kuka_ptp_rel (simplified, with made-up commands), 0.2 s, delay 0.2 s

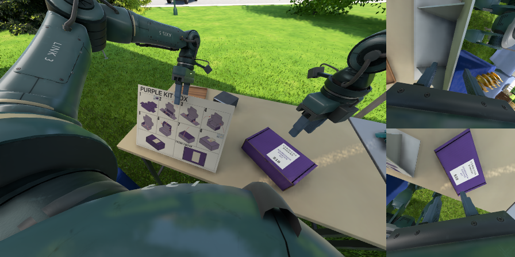R joints 117 35 -112 100 -69 81 18, 458 -146 274, 0 0 -100, 66 -75 0, 44. L joints -66 147 48 71 -46 98 -61, 466 267 241, -49 -4 -87, -87 -7 49, 60. Torso joints 415. Base. Head 26 49. Camera 100 34 560, 59 29 -75, 44 -90 0

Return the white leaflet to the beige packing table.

R: PTP_REL {A1 -0.03, A2 -0.08, A3 -0.01, A4 -0.08, A5 0.00, A6 0.00, A7 0.00}
L: PTP_REL {A1 0.54, A2 -0.49, A3 4.28, A4 -1.95, A5 -1.36, A6 4.90, A7 1.12}
